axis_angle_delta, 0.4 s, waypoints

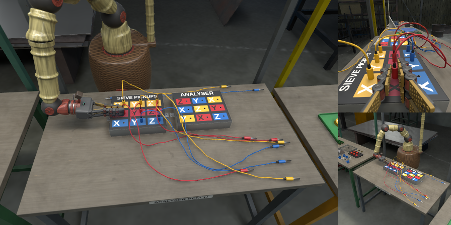R 493 20 78, 0 99 -17, 100 0 0, 13. Base. Camera 1169 145 809, -66 10 -75, 11 99 3

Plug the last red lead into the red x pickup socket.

position: 0.1 0.1 -0.1; rotation: -0.59 0.03 -0.81 0.8; gripper: 2.5
base: 0.0 0.0 0.0
